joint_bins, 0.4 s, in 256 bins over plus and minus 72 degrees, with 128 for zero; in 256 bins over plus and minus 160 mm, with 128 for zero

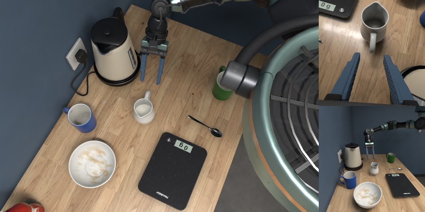R joints 55 85 -101 86 -60 69 -79, 492 42 114, -12 56 -82, 98 20 -1, 44. Torso joints 696. Camera 293 417 947, 14 -33 -93, -91 -42 1

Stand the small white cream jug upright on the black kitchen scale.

127 126 126 128 126 125 129 139 128
